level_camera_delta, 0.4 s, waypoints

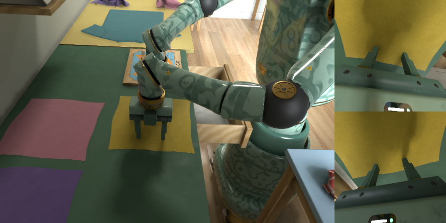R -16 524 687, -1 100 0, -100 -1 3, 60. L -20 525 511, 0 100 0, 100 0 -2, 60. Base. Camera 1307, 3 65 76, 100 -5 0

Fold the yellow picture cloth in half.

R500506500499500499500 L500504500500500500500 B500500500
